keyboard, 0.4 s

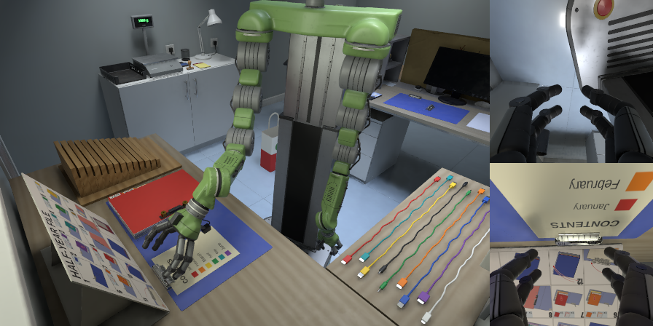R -217 659 533, -58 67 -47, 64 1 -77, 101, tips 18 -59 147, 18 58 147, -18 59 147, -18 -58 147. L 420 1138 996, 26 94 23, -70 2 72, 29, tips 18 23 146, 18 -22 147, -18 -22 147, -18 22 147. Base. Camera 1576, 1 55 84, 100 -1 0

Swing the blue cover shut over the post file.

R> d9 f4 s5 x1
